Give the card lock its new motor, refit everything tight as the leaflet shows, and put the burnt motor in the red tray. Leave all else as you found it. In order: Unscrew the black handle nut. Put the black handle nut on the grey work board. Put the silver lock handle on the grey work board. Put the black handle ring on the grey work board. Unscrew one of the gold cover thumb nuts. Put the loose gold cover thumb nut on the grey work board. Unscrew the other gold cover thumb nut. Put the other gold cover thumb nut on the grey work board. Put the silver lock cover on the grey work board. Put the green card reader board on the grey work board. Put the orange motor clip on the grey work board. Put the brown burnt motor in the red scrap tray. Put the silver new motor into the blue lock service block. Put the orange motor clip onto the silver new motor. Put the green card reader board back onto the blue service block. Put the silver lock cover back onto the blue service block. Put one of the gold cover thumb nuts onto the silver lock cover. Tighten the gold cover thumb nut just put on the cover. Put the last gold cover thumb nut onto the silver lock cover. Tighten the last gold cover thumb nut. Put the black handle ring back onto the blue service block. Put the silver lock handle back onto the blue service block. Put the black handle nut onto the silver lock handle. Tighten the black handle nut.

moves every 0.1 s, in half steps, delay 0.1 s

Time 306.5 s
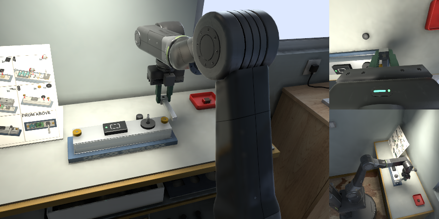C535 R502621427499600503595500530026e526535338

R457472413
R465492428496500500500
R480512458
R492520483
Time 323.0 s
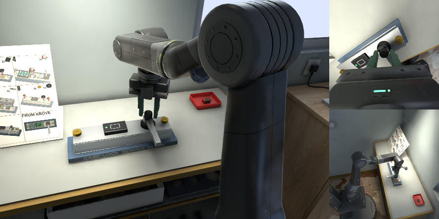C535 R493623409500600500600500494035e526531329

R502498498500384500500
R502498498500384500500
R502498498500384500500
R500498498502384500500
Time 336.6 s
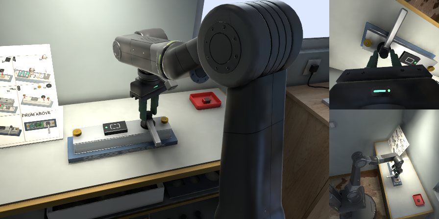C535 R493624409500600500432500427035e526532329

R502498498500408500500
R502498498500388500500
R502498498500384500500
R502498498500384500500
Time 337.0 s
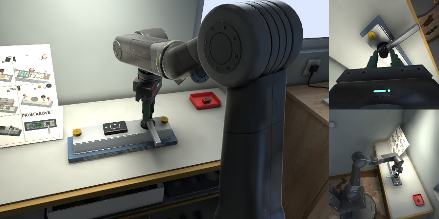C535 R493623409500600499484499401035e526532329

R500498498500384500500
R500500498500382500500
R502500498500382500500
R502498498500384500500
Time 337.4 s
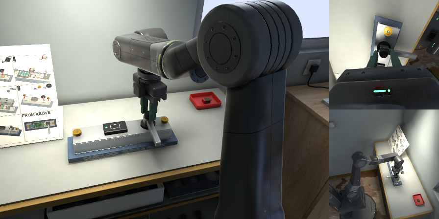C535 R493624409500600500575499434035e526532329

R500498498500384500500
R500498498500384500500
R502498498500384500500
R502498498500384500500
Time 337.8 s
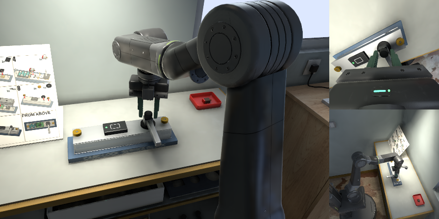C535 R493623409501600500599499516035e526531329

R500498500500384500500
R500500500500384500500
R502500498500384500500
R502498498500384500500
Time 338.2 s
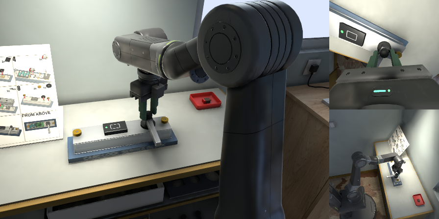C535 R493624409500600500549500587035e526531329

R500498498500384500500
R500498498500384500500
R502498498500384500500
R502498498500384500500
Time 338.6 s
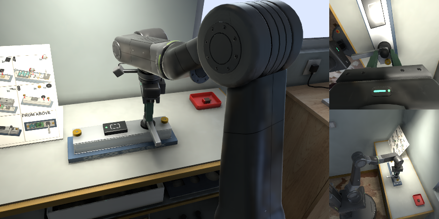C535 R493624409500600500474500597035e526531329

R500498498500382500500
R500500498500382500500
R502500498500384500500
R502498498500384502500
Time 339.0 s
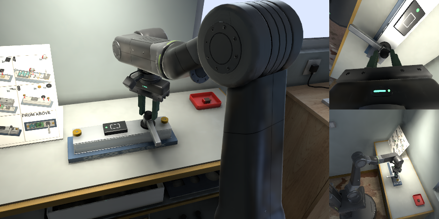C535 R493623409500600500408500540035e526531329

R500498498500392502500
R500498498500434500500
R500498498500478500500
hold
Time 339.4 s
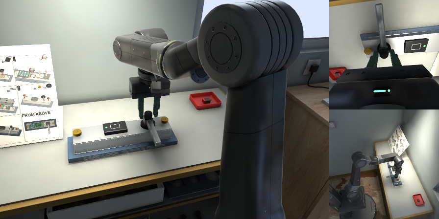C535 R493623409500600500405500469035e526531329

R502498498502500500500
hold
hold
R500500500500500500465
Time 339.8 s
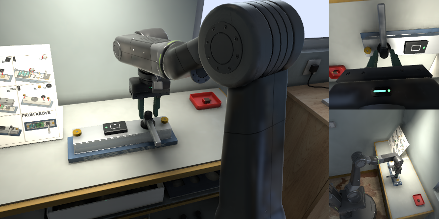C535 R493623409500600500405500467035e526531329

hold
hold
R502498498
hold
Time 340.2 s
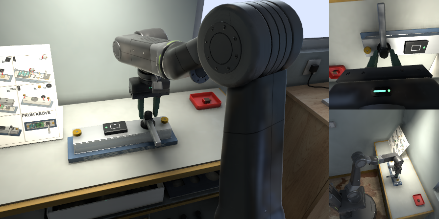C535 R493624409500600500406500467025e526531329

hold
R500498498500508500500
R500498498500550500500
R500498498500594502500
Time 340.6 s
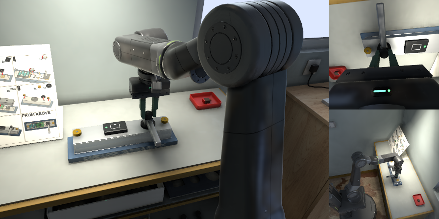C535 R493624409500600500403500475024e526531329

R502498498500612502500
R502498498500616500500
R502498498500616500500
R502498498500616500500
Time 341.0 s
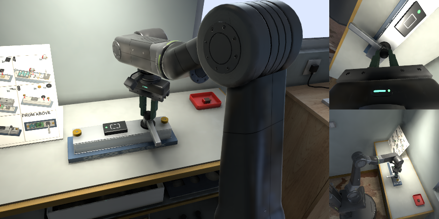C535 R493624409500600500417500556024e526531329

R502498496500616500500
R502498496500616500500
R502498496500618500500
R502498496500618500500
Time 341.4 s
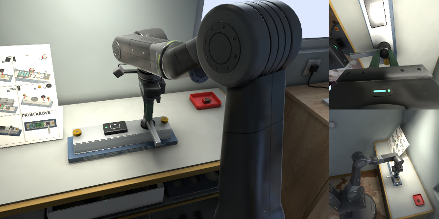C535 R493624409500600500491500600024e526532329

R502498496500616500500
R502498496500616500500
R502498496500616500500
R502498496500616500500
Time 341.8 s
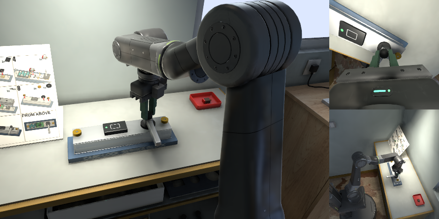C535 R493624410500600500572500569024e526532329

R503498494500616500500
R503498494500616500500
R503498494500616500500
R503498494500618500500
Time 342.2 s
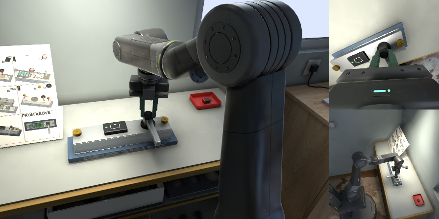C535 R493624410500600500599500488024e526532329

R501498494500618500500
R501498494500616500500
R500498496500616500500
R500498496500616500500
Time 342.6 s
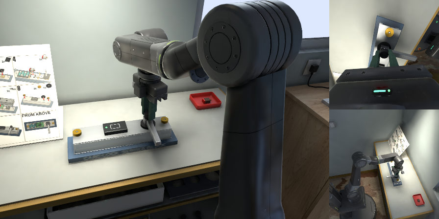C535 R493624410500600500543500410024e526532329

R500498496500616500500
R500498496500616500500
R500498496500616500500
R500498496500608500500
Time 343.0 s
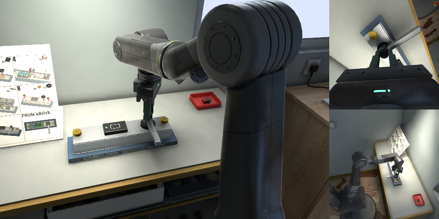C535 R493624409500600500467500406024e526532329

R500498496500568500500
R500498496500524500500
hold
hold
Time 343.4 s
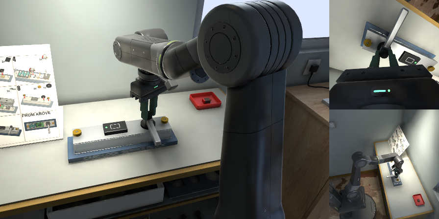C535 R493624409500600500432500427024e526532329

R500498496500498500511
hold
hold
hold
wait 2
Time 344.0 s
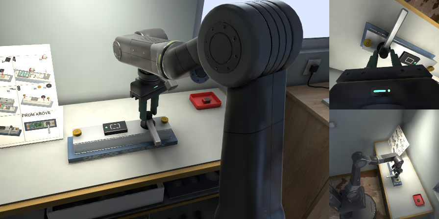C535 R493624409500600500432500427035e526531329

R502498500500492500500
R502498500500450500500
R500500498500406500500
R500500498500388500500
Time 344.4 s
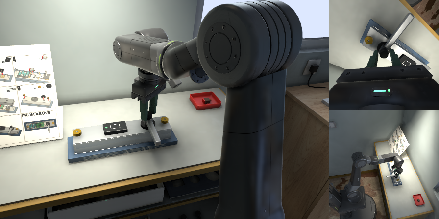C535 R493624409500600499454500411035e526532329

R502498498500384502500
R502498498500384502500
R502498498500384500500
R500498498500384500500
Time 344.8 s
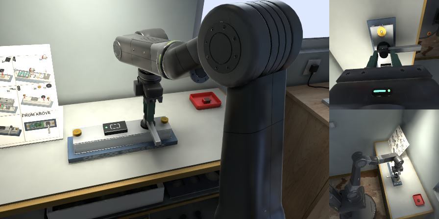C535 R493624409500600499539500408035e526532329

R500498498500384500500
R502498498500384500500
R502498498500384500500
R500500498500384500500
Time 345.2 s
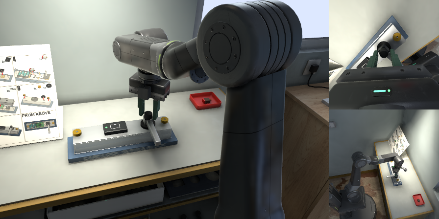C535 R493624409500600500599499483035e526532329

R500500498500384500500
R502498498500384500500
R502498498500382500500
R500498498500382500500
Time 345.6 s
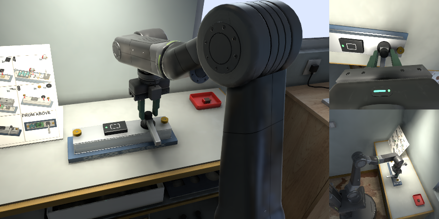C535 R493624409501600500582500557035e526532329

R500498498500384500500
R500498498500384500500
R502498498500384500500
R502498500500384500500
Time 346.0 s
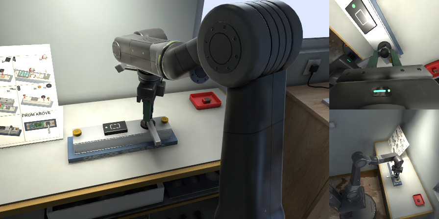C535 R493624409501600500507500600035e526531329

R502498500500384500500
R500500498500384500500
R500500498500384502500
R500498498500384502500
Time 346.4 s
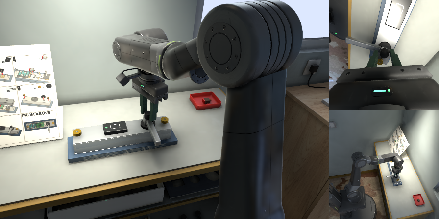C535 R493624409500600500427500568035e526532329

R502498498502384500500
R502498498502384500500
R500498498500392500500
R500498498500432500500
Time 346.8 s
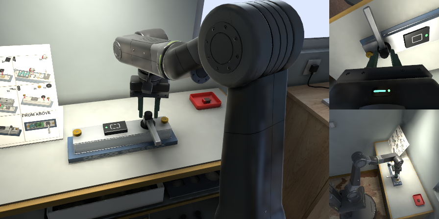C535 R493624409500600500401500487035e526531329

hold
hold
R502500498500500500500
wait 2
R500498498500500500465
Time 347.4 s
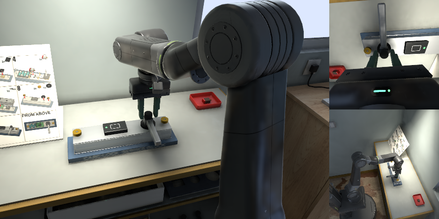C535 R493624409500600500406500467035e526531329

hold
hold
hold
R500498498500508500500
R500498498500544500500
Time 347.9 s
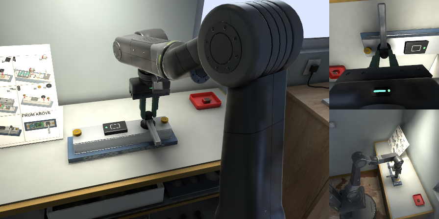C535 R493624409500600500406500467024e526531329

R500498498500582500500
R502498500500600500500
R502498500500602500500
R502498498500602500500
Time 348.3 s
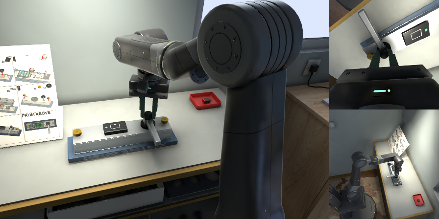C535 R493624409500600500402500519024e526532329

R502498498500602500500
R502498498500602500500
R504498498500602500500
R504498498500602500500
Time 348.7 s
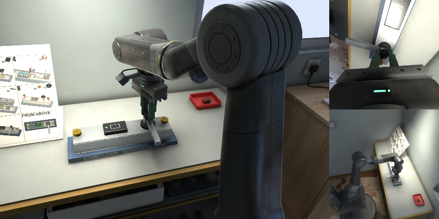C535 R493624409500600500444500583024e526532329

R504498496500600500500
R504498496500586500500
R504498496500568500500
R504498496500562500500
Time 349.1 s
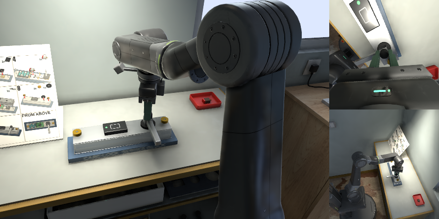C535 R493624409500600500512500599024e526532329

R504498496500558500500
R504498496500544500500
R502498496500528500500
R500498498500490500500
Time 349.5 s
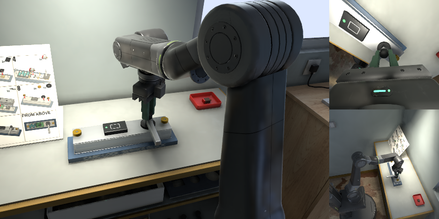C535 R493624409500600501550500587024e526531329

hold
hold
hold
hold
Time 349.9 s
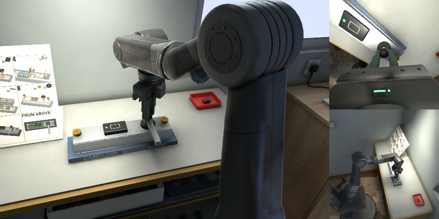C535 R493624409500600500547500588024e526531329

R500498498500498500540
R500498498500498500540
R500498498500498500540
R502498498500500500540
R502500498500500500536
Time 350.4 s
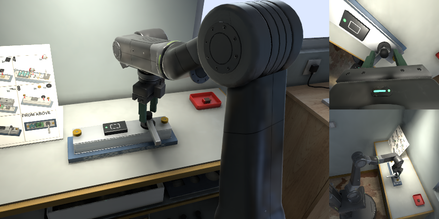C535 R493624409500600500547500589063e526531329

hold
hold
hold
R503494494500502500500
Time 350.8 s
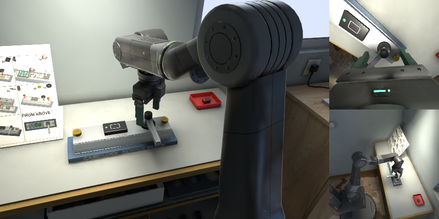C535 R493624409500600500547500589090e526532329

R508484485500510500500
R515474471500520500500
R523462454500532500500
R530452439500540500500
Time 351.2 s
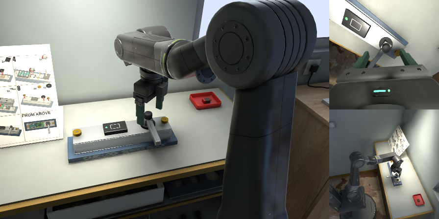C535 R495620405500600500556500583090e528530326

R535446429500548500500
R536444425500552500500
R536444425498550500500
R533450431498546500500
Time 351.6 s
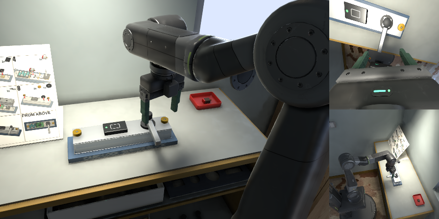C535 R503608390500600501582499557090e538525310

R526464444498538500500
R518476460498528500500
R513486475500518500500
R507492487500510500500
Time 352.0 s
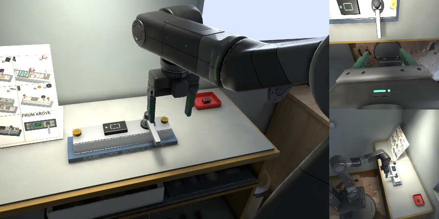C535 R508601379500600500594500533090e546524298

hold
R502500498
hold
hold
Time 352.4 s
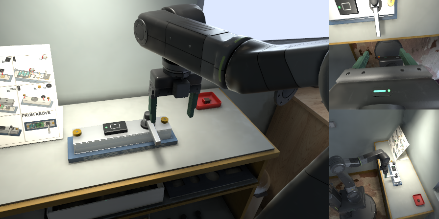C535 R509600378500600500595500531090e548524296

hold
hold
hold
hold
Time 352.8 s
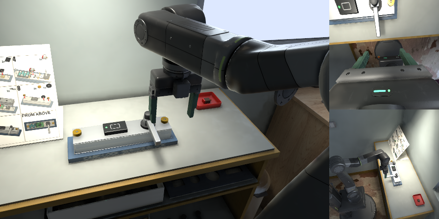C535 R509600378500600500595500531090e548524296

hold
hold
hold
hold
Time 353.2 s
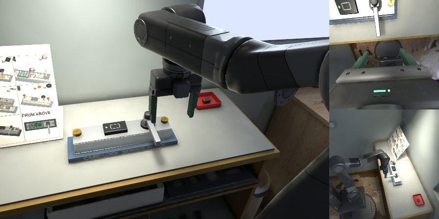C535 R509600378500600500595500531090e548524296

done
